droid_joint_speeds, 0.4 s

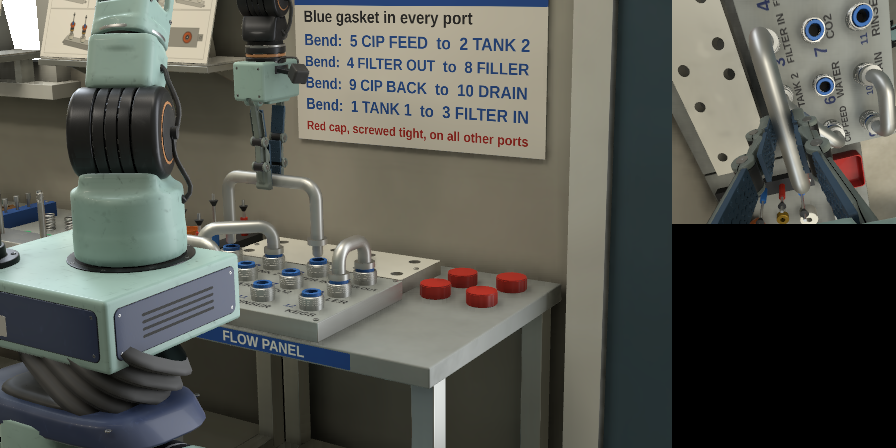R joints -29 29 -15 96 8 56 102, 511 158 184, -1 0 -100, -100 0 1, 20. Torso joints 356. Base. Camera -890 -911 527, 81 54 -24, 55 -83 -2

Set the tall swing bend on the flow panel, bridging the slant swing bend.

[0.00, 0.02, 0.00, 0.01, 0.01, -0.02, 0.00, 1.00, 0.000, 0.000, 0.000, 0.000]
